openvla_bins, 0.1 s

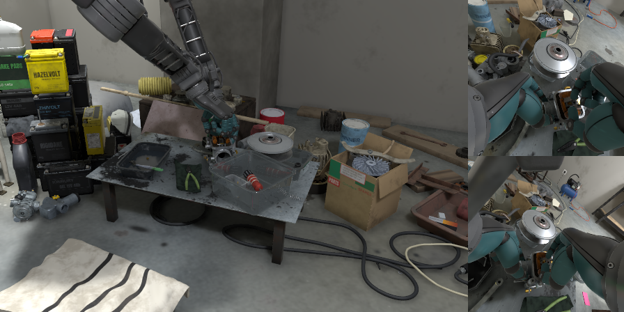R -40 -51 1271, -2 89 46, 94 17 -30, 4, tips 18 33 107, 18 61 108, 6 43 74, -10 40 66. L -41 -37 1323, -26 91 -32, -87 -37 -32, 17, tips 15 -25 124, 15 -68 125, 7 -45 63, -10 -43 56. Base. Camera 639, 2 -89 -46

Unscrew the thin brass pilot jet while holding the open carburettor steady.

128 128 128 128 128 128 9 128 128 128 128 128 128 128 128 128 128 128 128 128 128 128 128 128 128 5 128 128 128 128 128 128 128 128 128 128 128 128 128 128 128
